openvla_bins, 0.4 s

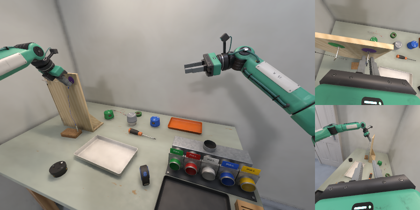R 129 -159 543, -97 12 22, 8 -70 71, 30. L -506 -121 708, 13 47 87, 95 20 -25, 13. Base. Head 4 27. Camera 577, 0 -89 -46

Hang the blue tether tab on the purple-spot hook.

128 128 128 128 128 128 69 128 128 128 129 128 128 79 128 128 128 128 128
